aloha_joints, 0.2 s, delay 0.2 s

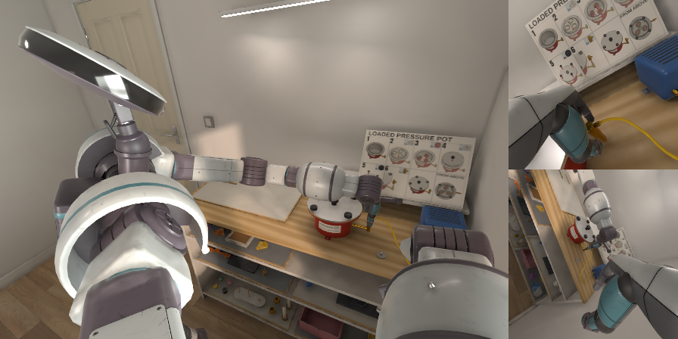R joints 46 103 -36 128 86 -35 -28, 545 -452 1138, 37 -27 -89, 58 81 -1, 34, tips 21 21 153, 21 96 155, 9 54 93. L joints 81 6 -76 64 25 -90 94, 865 -65 911, 3 0 -100, -79 -61 -3, 24, tips 21 -28 152, 22 -91 154, 9 -55 85. Torso joints 528. Base. Camera 76 -598 1640, 39 79 -46, 87 -49 -10
[1.422, 0.105, -1.327, 1.122, 0.440, -1.576, 1.640, 0.20, 0.021, -0.028, 0.152, 0.022, -0.091, 0.154, 0.009, -0.055, 0.085, 0.795, 1.799, -0.636, 2.230, 1.507, -0.602, -0.496, 0.29, 0.021, 0.021, 0.153, 0.021, 0.096, 0.155, 0.009, 0.054, 0.093, 0.528, 0.000, 0.000, 0.000]

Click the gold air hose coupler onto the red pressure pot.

[1.430, 0.108, -1.319, 1.135, 0.444, -1.591, 1.634, 0.23, 0.021, -0.026, 0.153, 0.021, -0.091, 0.154, 0.009, -0.055, 0.092, 0.795, 1.799, -0.637, 2.231, 1.506, -0.602, -0.496, 0.29, 0.021, 0.021, 0.153, 0.021, 0.096, 0.155, 0.009, 0.055, 0.092, 0.528, 0.000, 0.000, 0.000]
